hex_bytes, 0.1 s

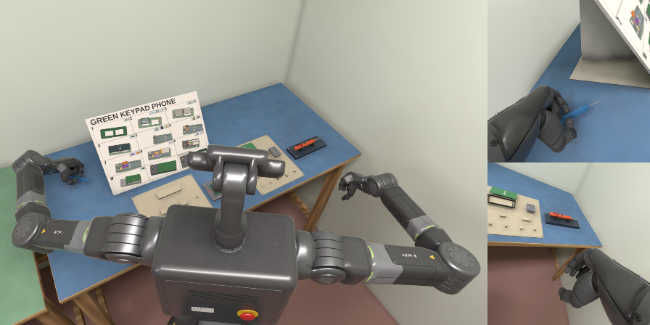R 466 941 724, -17 99 1, 6 0 100, 32, tips 15 24 124, 21 70 125, 4 71 125, -13 71 122, -28 73 109. L -567 1020 781, 17 98 -4, -22 0 -98, 2, tips 18 -34 106, 18 -58 107, 6 -44 67, -10 -41 60, -21 -40 54. Base. Camera 1015, 6 74 67, 100 -9 0

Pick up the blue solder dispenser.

800800800800800800ABB80080080080080080080080080080080080080080080081D803764800800800FFF800800800800800800800800800800800800800800800800800800
